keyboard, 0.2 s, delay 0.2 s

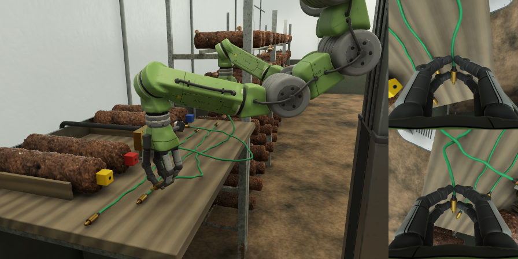R 130 292 1295, 0 100 -4, -100 0 -8, 0, tips 19 -6 147, 18 10 148, -18 12 146, -18 -11 146. L -87 340 716, 3 100 3, 77 0 -64, 0, tips 19 8 147, 18 -9 147, -18 -10 146, -18 13 146. Base. Camera 400, -1 28 96, 100 3 0

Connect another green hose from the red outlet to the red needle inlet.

R> a10 s23 q8 L> a1 w14 e7 x1
